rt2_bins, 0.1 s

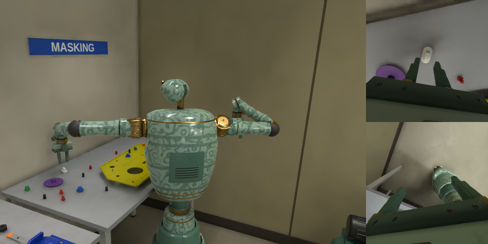R 284 -428 242, -1 0 -100, -98 -18 1, 110. L 350 687 75, 0 0 -100, 53 -85 0, 33. Base. Camera -1403 291 794, 95 -20 -26, -20 -98 3

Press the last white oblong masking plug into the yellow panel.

0 128 128 128 128 128 128 0 128 128 128 128 128 128 178 128 128 128
